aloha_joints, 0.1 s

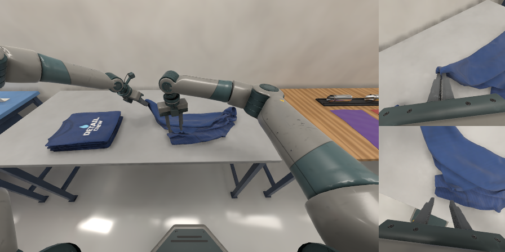R joints 85 6 -85 85 85 -94 62, 598 76 924, 0 0 -100, 30 -95 0, 50. L joints -66 145 37 84 109 -21 14, 813 285 930, 52 -24 -82, -42 -91 0, 4. Torso joints 682. Base. Head 0 45. Camera 138 2 1409, 70 0 -71, 0 -100 0
[-1.152, 2.531, 0.638, 1.466, 1.900, -0.373, 0.240, 0.03, 1.485, 0.100, -1.481, 1.488, 1.477, -1.642, 1.075, 0.39, 0.682, 0.000, 0.000, 0.000, -0.001, 0.785]

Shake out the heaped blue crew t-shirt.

[-1.153, 2.530, 0.640, 1.465, 1.901, -0.374, 0.238, 0.00, 1.432, 0.082, -1.510, 1.454, 1.426, -1.601, 1.109, 0.39, 0.682, 0.000, 0.000, 0.000, 0.000, 0.785]
